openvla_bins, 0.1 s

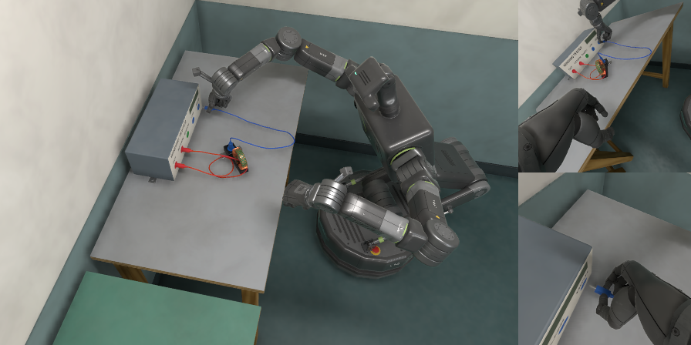R -188 -236 1634, -40 71 58, 19 -56 81, 1, tips 18 35 106, 18 57 108, 7 44 63, -10 42 56, -22 42 51. L 125 92 1300, 6 51 86, 74 55 -38, 12, tips 15 -28 124, 15 -66 126, 6 -44 74, -10 -40 66, -21 -39 60. Base. Camera 2056, 1 -58 -82

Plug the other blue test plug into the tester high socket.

126 128 128 128 127 128 0 128 128 128 128 128 128 128 128 128 128 128 128 128 128 128 128 128 128 128 128 128 31 128 128 128 128 128 128 128 128 128 128 128 128 128 128 128 128 128 128
